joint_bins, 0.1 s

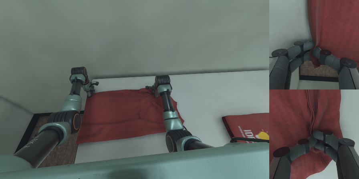R joints 15 -5 87 -7 -85 4, 569 -207 20, 30 -2 -95, 95 -6 30, 0, tips 0 -4 141, 12 5 143, -12 7 144. L joints 38 4 52 3 -90 -2, 611 278 13, 0 0 -100, -100 -1 0, 0, tips 0 5 140, 12 -8 143, -12 -7 143. Torso joints 718. Base. Head -6 54. Camera 126 -7 710, 58 -6 -81, -10 -100 0

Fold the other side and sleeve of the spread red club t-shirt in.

128 128 128 128 128 128 0 128 128 128 128 128 128 128 128 128 127 128 131 128 127 128 0 128 128 128 128 128 128 128 128 128 128 128 128 128 128 128
